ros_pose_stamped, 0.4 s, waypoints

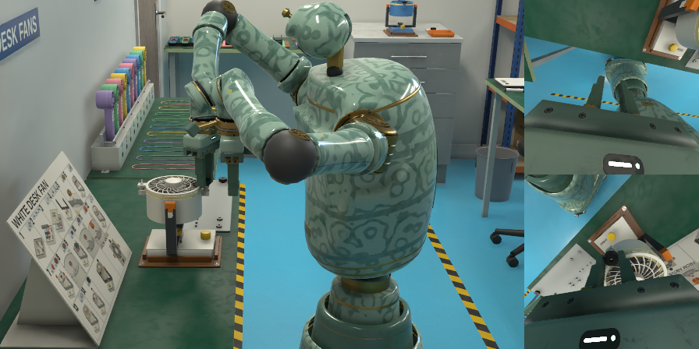R 407 -23 187, 0 0 -100, 60 80 0, 24. L 367 184 242, -1 -1 -100, -18 -98 1, 26. Base. Camera 577 1683 807, -17 -93 -33, -98 17 1
right_pose: {position: {x: 0.4068, y: -0.0228, z: 0.1868}, orientation: {x: -0.317, y: -0.948, z: 0.000, w: 0.000}}
right_gripper: {position: 0.0240}
left_pose: {position: {x: 0.3673, y: 0.1837, z: 0.2416}, orientation: {x: 0.996, y: -0.091, z: -0.004, w: 0.003}}
left_gripper: {position: 0.0261}
base: {forward: 0.0000, left: 0.0000, turn_left: 0.000}

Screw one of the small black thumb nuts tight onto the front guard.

right_pose: {position: {x: 0.4064, y: -0.0220, z: 0.1877}, orientation: {x: -0.537, y: -0.844, z: -0.001, w: -0.003}}
right_gripper: {position: 0.0000}
left_pose: {position: {x: 0.3670, y: 0.1838, z: 0.2418}, orientation: {x: 0.996, y: -0.091, z: -0.004, w: 0.003}}
